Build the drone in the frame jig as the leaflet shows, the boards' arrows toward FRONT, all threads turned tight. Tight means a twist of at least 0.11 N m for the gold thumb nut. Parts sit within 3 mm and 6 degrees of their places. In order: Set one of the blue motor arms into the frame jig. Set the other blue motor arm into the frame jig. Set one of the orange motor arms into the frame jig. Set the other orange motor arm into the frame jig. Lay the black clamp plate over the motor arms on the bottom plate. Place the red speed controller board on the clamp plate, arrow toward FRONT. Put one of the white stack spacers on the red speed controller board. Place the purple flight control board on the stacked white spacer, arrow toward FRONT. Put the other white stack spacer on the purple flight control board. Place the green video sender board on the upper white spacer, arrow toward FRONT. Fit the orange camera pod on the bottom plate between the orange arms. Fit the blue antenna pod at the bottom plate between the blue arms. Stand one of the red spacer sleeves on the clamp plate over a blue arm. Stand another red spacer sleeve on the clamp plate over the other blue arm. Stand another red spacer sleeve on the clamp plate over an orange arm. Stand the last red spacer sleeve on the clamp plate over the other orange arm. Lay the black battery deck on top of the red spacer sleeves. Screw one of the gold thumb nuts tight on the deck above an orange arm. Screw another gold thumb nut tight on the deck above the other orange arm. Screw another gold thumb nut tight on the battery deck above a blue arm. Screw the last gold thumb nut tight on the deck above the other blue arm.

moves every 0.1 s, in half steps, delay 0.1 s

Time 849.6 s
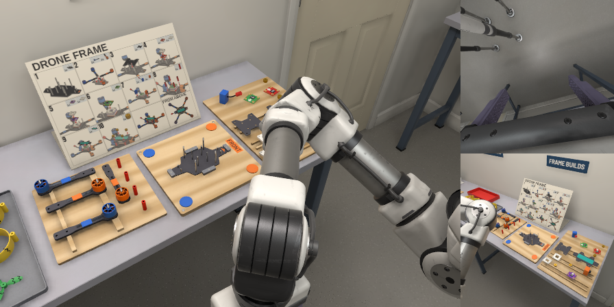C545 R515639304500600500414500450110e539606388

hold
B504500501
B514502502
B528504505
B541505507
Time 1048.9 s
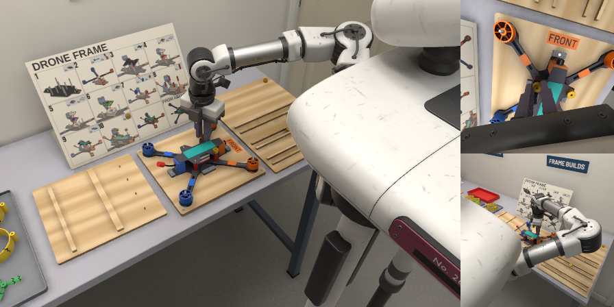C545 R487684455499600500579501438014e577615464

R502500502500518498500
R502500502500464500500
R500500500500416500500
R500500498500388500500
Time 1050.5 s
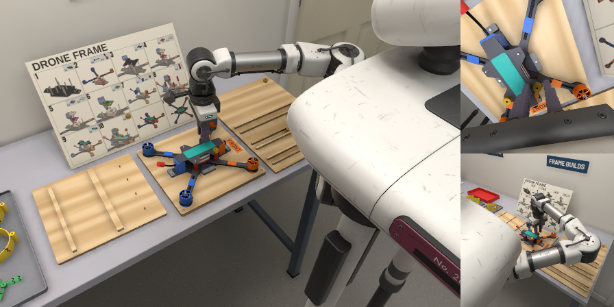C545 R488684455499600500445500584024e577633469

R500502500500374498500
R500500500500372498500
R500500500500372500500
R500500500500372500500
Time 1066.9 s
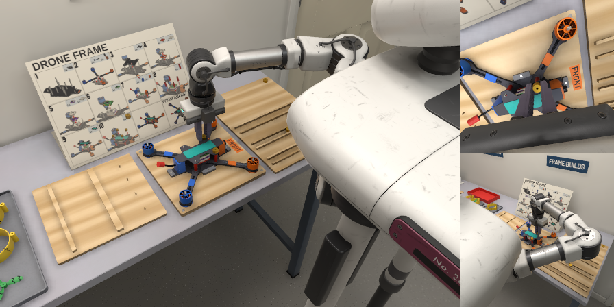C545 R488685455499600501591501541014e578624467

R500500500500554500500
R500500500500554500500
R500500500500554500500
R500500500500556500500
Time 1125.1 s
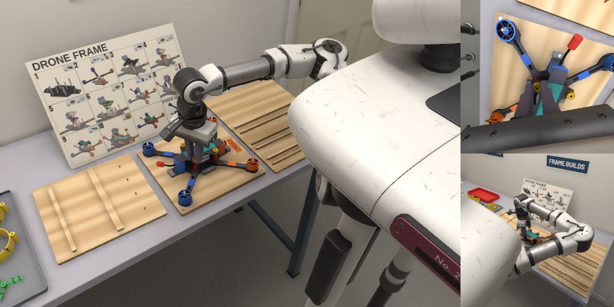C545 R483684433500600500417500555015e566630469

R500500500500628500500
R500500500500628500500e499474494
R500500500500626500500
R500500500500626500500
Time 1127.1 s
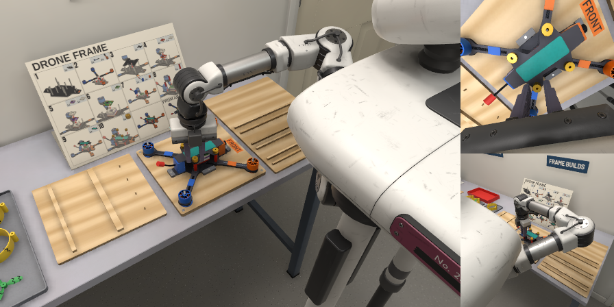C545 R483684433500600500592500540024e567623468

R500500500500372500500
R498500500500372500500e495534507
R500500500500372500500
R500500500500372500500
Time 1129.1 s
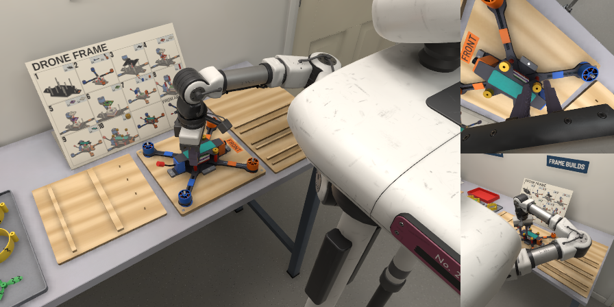C545 R484684433500600500500500400024e565640470

hold
hold
hold
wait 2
R500500500500524500500
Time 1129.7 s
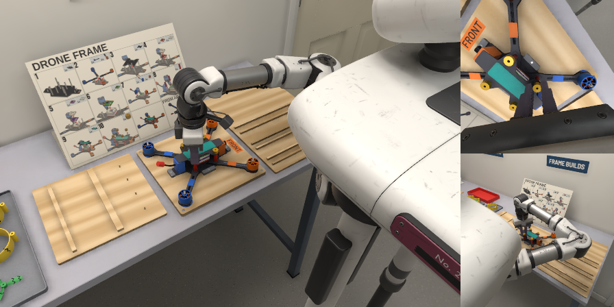C545 R483684433500600500507500400015e565641470

R500500500500554500500
R500500500500588500500
R500500500500612500500
R500500500500624500500
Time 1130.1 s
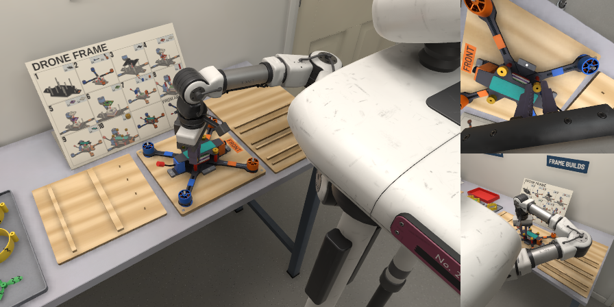C545 R483684433500600500454500411015e565638470

R500500500500628500500e500484498
R500500500500628500500
R500500500500628500500
R500500500500628500500
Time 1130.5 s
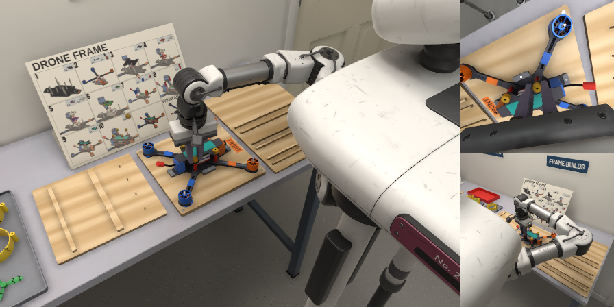C545 R483684433500600500402500480015e566634470

R500500500500628500500
R500500500500628500500
R500500500500628500500
R500500500500628500500
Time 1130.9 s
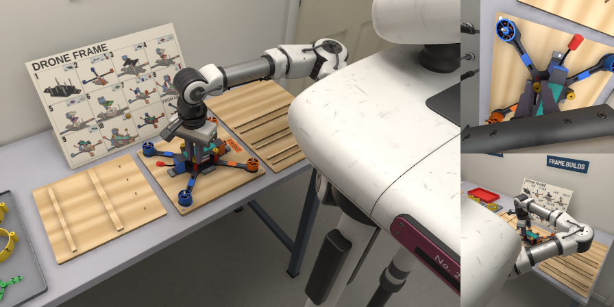C545 R484684433500600500417500555015e566630469

R498500500500628500500e499476496
R498500500500628500500
R500500500500628500500
R500500500500628500500
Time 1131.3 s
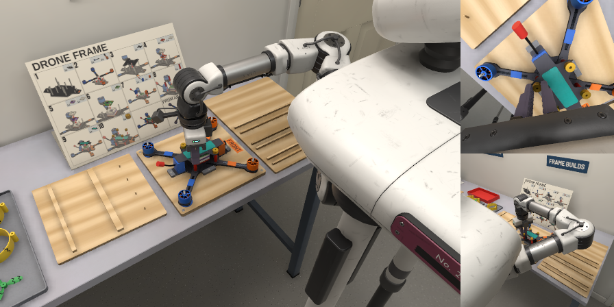C545 R484684433500600500491500600015e567625468

R500500500500628500500
R500500502500628500500
R500500502500628498500
R500500502500628498500e498472491
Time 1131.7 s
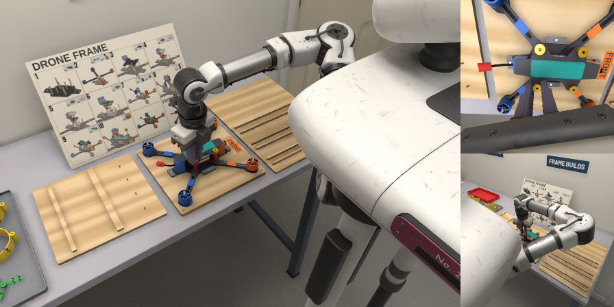C545 R483685433500600499579500561015e567615466

R500500502502628498500e498500500
R500500502502628500500
R500500502502622500500e499482494
R500500502502602500500e498492498
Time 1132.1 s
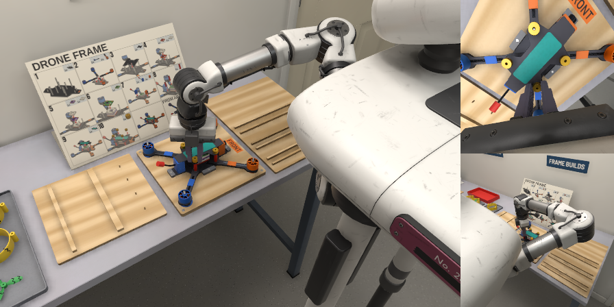C545 R483685433500600500598500478015e567613465

R500500502500572500510e499518506
R500500500500518500509
R500500500500464500500
R500500500500416500500
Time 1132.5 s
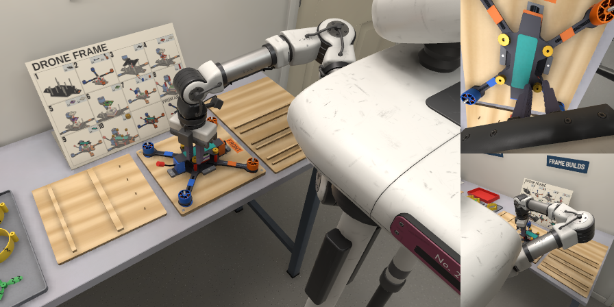C545 R483685433500600500589500454025e567615466

R500500500500388500500e498536510
R500502500500376500500
R500502500500372500500
R500500500500372500500
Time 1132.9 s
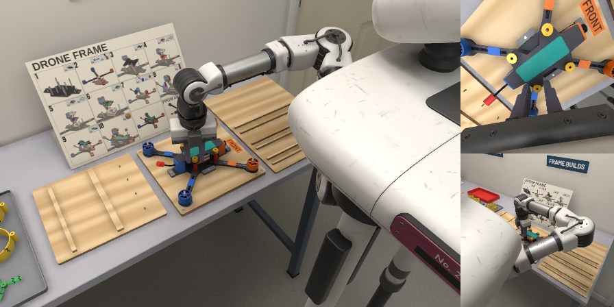C545 R483685433500600500592500540024e567623468

R500500500500372500500e497532506
R500500500500372500500
R500500500500372500500
R500498500500372500500
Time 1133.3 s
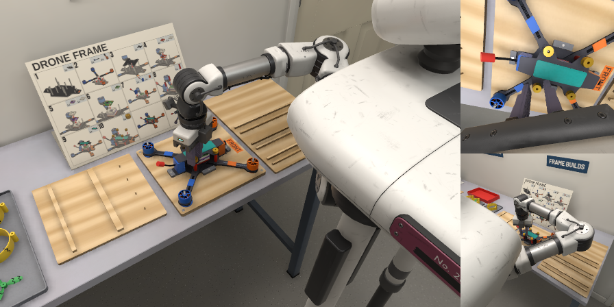C545 R483685433500600500526500596024e567629469

R500500498500372500500e497532506
R500500500500372500500
R498502500500372500500
R500502500500374500500
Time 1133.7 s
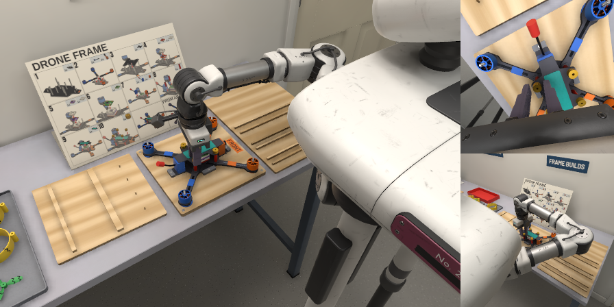C545 R483685433500600500441500581024e566634470

R500500500500374500500
R500500500500372500500e496526501
R500500500500372498500
R500500500500372498500
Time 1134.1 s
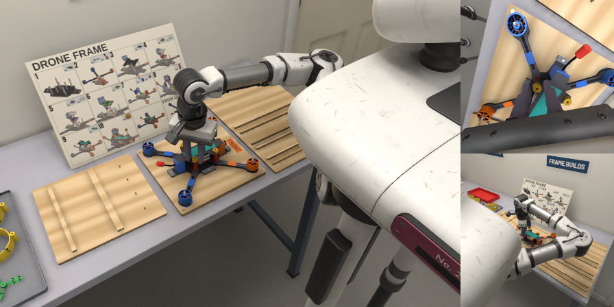C545 R483685433500600500400500505024e565639470

R500498500500372500500e500486498
R500500500498372500500e502480498
R500500500500372500500
R500500500500372500500
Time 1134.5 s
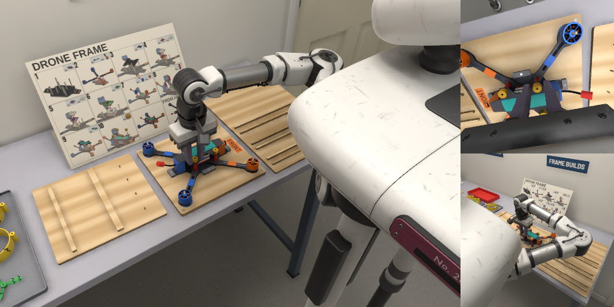C545 R483684433500600500425500433024e565637470

R500502500500376500484
R500500500500398500500
R500500500500424500500
R500500500500458500500
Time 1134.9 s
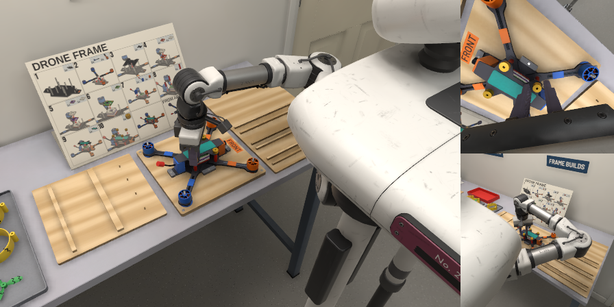C545 R483685433500600500494500400023e565640470

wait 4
R500500500500500500504
hold
hold
R500500500500524500500
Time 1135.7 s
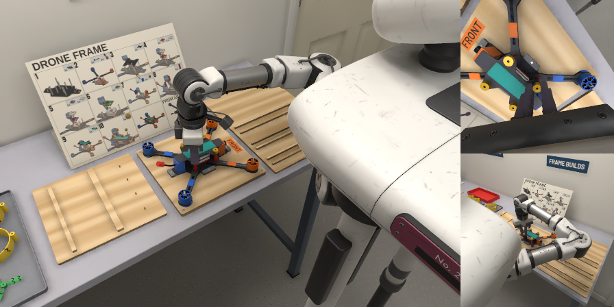C545 R483685433500600500507500400014e565640470

R500500500500554500500
R500500500500588500500
R500500500500612500500e502492500
R500500500500624500500
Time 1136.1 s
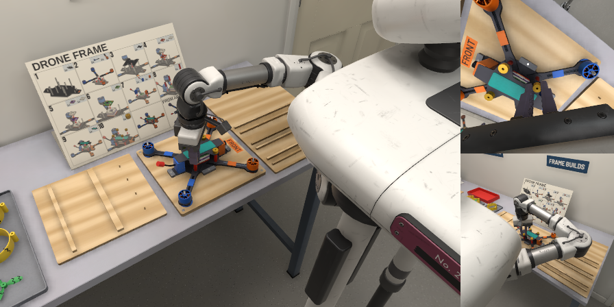C545 R483685433500600500473500404014e565639470

R500500500500626500500
R500500500500628500500
R500500500500622500500
R500500500500596500500
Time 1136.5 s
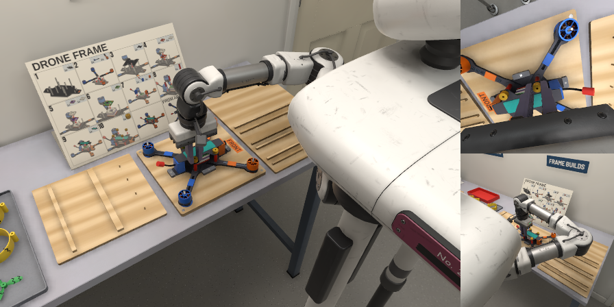C545 R483685433500600500409500459014e565636470

R500500500500564500500
R500500500500546500500
R500500500500542500500
R500500500500542500500
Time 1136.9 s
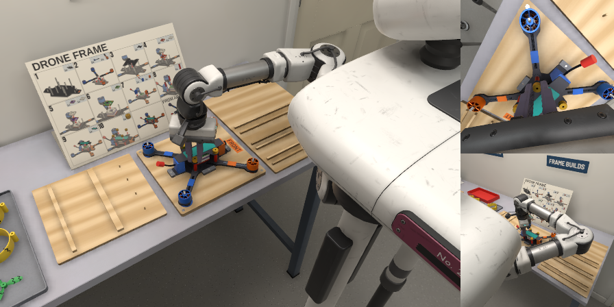C545 R483685433500600500401500511014e566633470

R500500500500548500500
R500500500500574500500
R500500500500606500500
R500500500500624500500
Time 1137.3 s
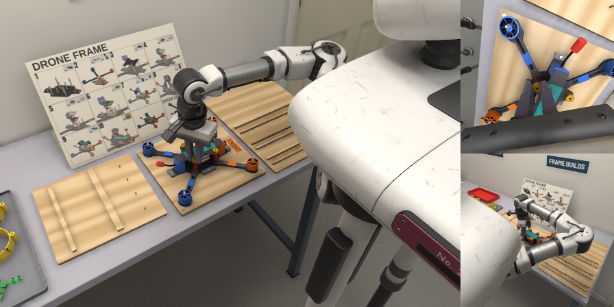C545 R484685433500600500417500555014e566630469

R500500500500628500500
R500500500500626500500
R500500500500628500500
R500500500500628498500
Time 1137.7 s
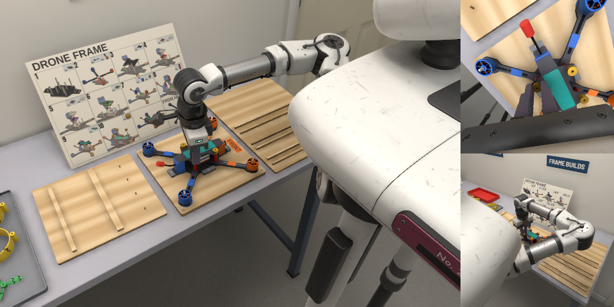C545 R484685433500600500479500598014e567625469

R500500500500628498500
R500500502502628500500
R500500502502628500500
R500500502500628500500
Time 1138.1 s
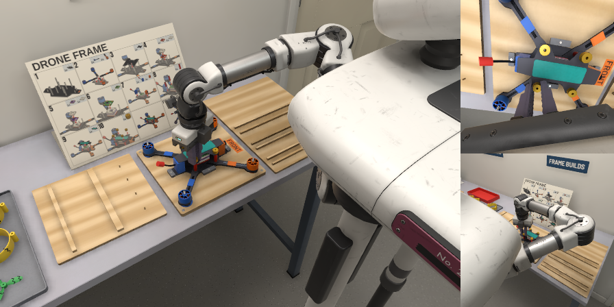C545 R483685433500600500572500570014e567616467

R500500502500628500500e499490494
R500500502502628498500e498500498
R500500502500620498500
R500500502500586500500
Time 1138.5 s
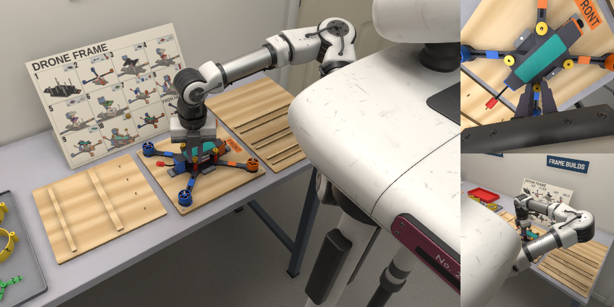C545 R483685433500600500599500488014e567614465

R500500502502548500500
R500500502502526500500
R500500502500522500500
R500500502500522500500
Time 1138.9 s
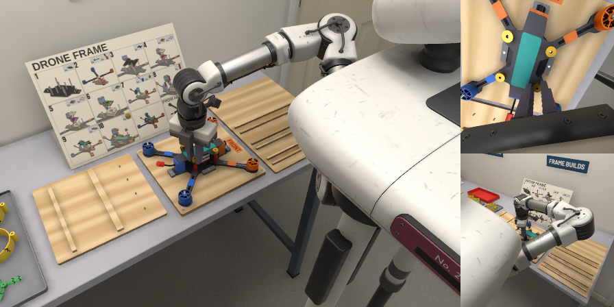C545 R483685433500600500589500455014e567611464

R500500502500516500510
R500500502500488500500
R500500500500454500500
R500500500500418500500
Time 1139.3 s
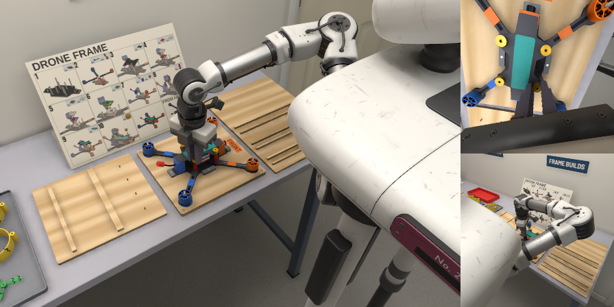C545 R483685433500600500587500450014e567611464

R500500500500392500500
R500500500500378500500
R500500500500376500500e500540512
R500500500500376500500
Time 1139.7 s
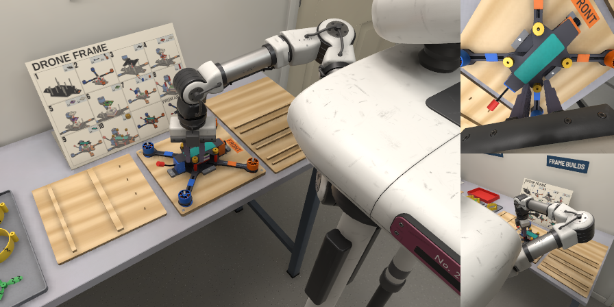C545 R483685433500600500599500516024e567616466

R500500500500378500500
R500500500500378500500
R500500500500376500500
R500502498500376500500
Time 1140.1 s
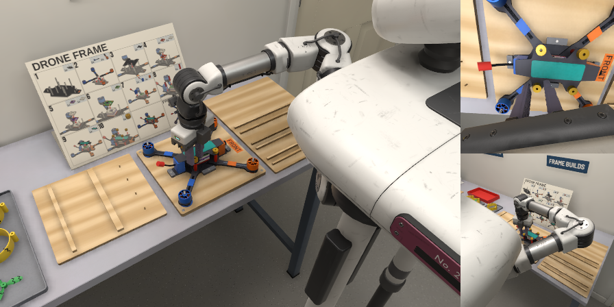C545 R483685433500600500543500590024e567625468

R500502500500376500500e495532505
R498500500500376500500
R498500500498376500500
R500500500500378500500
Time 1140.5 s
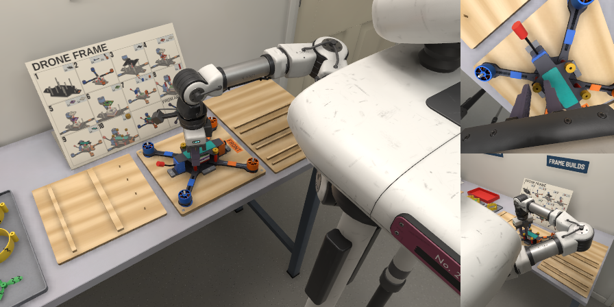C545 R483685433500600500469500595024e566629469

R500500500500378500500e497528504
R500500500500376500500
R500500500500376500500
R500500500500376500500
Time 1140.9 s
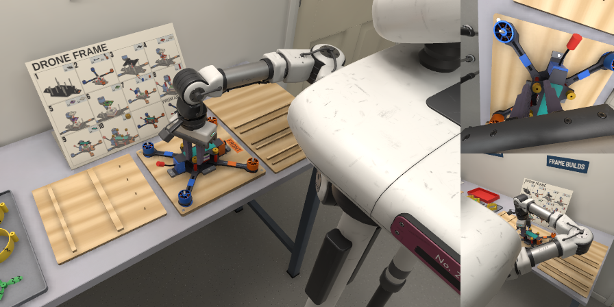C545 R483685433500600500408500538024e566635470

R500500500500378498500
R500500500500378498500e492520500
R500500500500376500500
R500500500498376500500e498504500
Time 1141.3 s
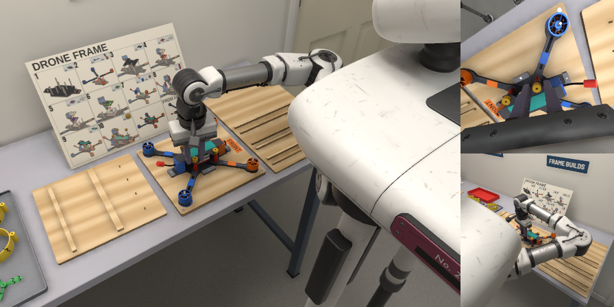C545 R483685433500600500416500445024e565639470

R500500500500376500500e502480498
R500500500500378500500
R502500500500380500476
R500500500500400500500
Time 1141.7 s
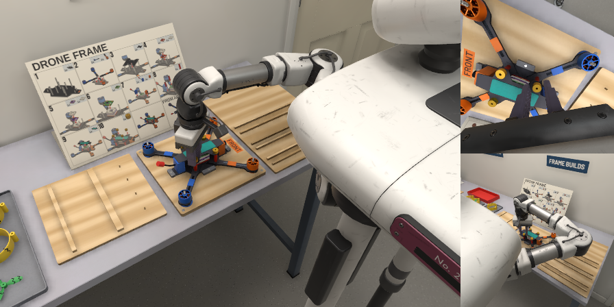C545 R483685433500600500487500401024e565638470

R500500500500426500500
R500500500500460500500
R500500500
hold
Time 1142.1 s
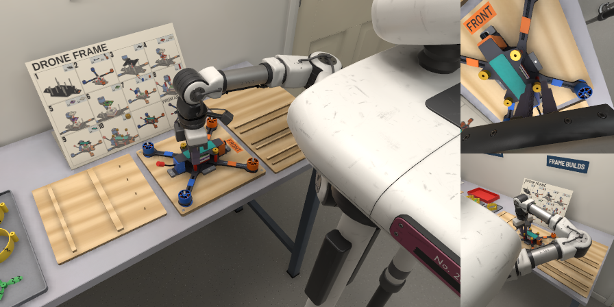C545 R483685433500600500531500405014e565640470

hold
hold
hold
R500500500500542500500
R500500500500584500500
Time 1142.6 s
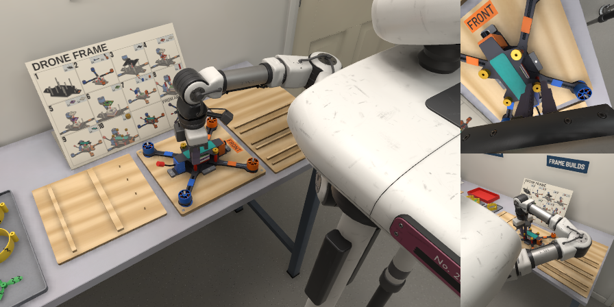C545 R483685433500600500529500404014e565640470

R500500500500606500500
R500500500500606500500
R500500500500608500500
R500500500500608500500
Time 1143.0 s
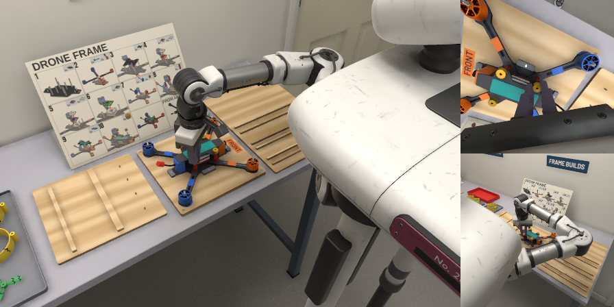C545 R483685433500600500459500409014e566636470

R500500500500608500500
R500500500500608500500
R500500500500608500500
R500500500500608500500e500486498
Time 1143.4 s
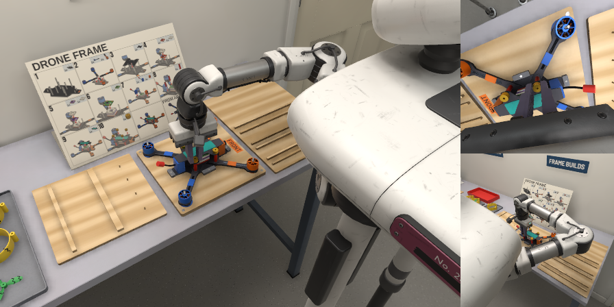C545 R483685433500600500404500471014e566631469

R500500498500608500500
R500500500500608500500
R500500500500608500500
R500500500500608500500
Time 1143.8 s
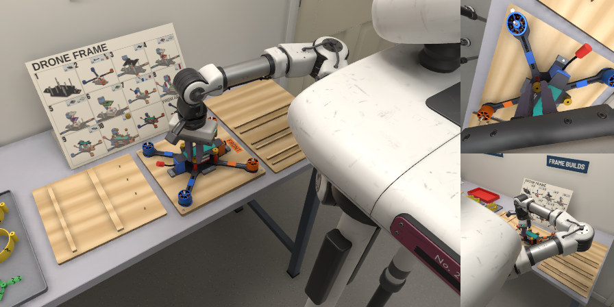C545 R483685433500600500407500536014e567629469

R500500500500608500500
R500500500500608500500
R500500500500608500500
R500500500500604500500
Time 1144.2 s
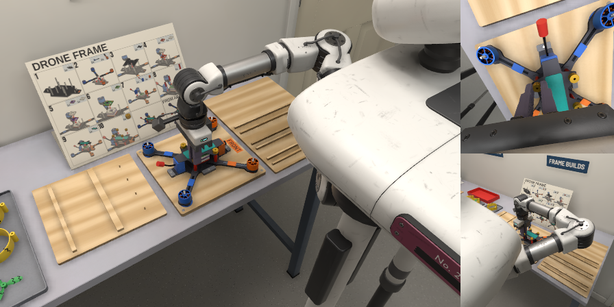C545 R484685433500600500466500594014e567622468

R500500500500586500500
R500500500500568500500
R500500500500558500500
R500500502500554500500
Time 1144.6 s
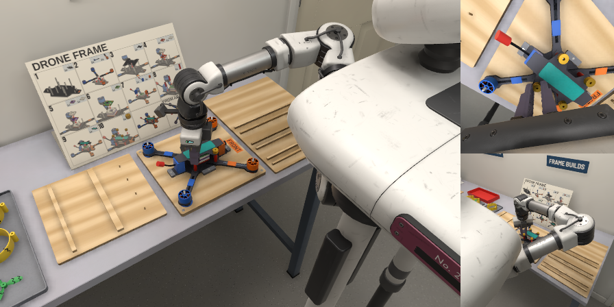C545 R484685433500600500518500598014e567617466

R500500502500554500500
R500500502500554500500
R500500502500554500500
R500500502500554500500
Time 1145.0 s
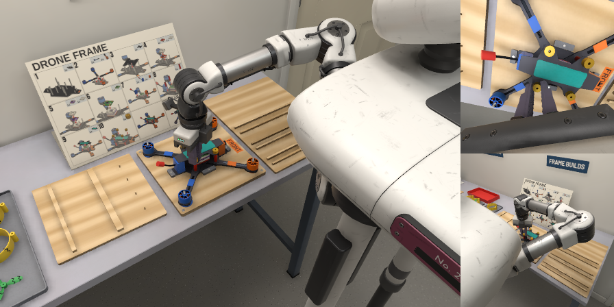C545 R483685433500600500553500585014e567614465

R500500502500554500500e498500500
R500500502500554500500e499520506
R500500502500554500500e497520506
R500500502502556498500
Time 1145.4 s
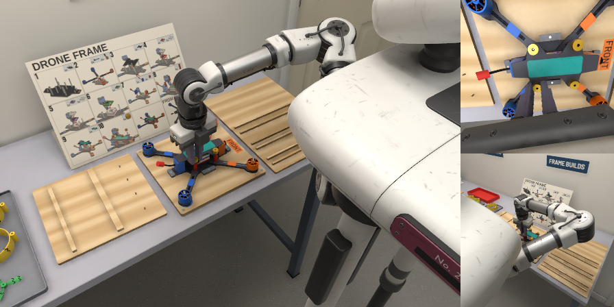C545 R483685433500600500578500563014e567615466

R500500502502556500500
R500500502500552500500
R500500502500540500500
R500500502500528500500
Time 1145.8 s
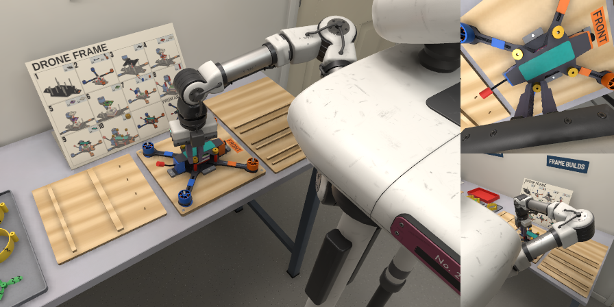C545 R483685433500600500596500528014e567613465

R500500500500496500500
hold
hold
hold
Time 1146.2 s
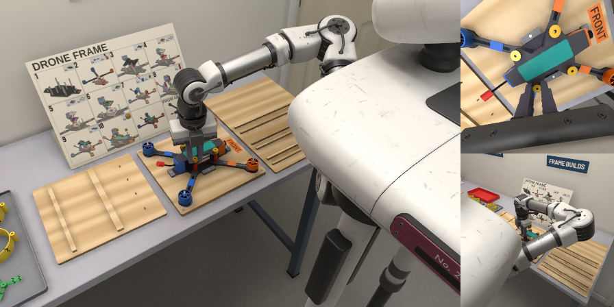C545 R483685433500600500596500530014e567613465

hold
R500500500500498500510
R500500500500498500509
hold
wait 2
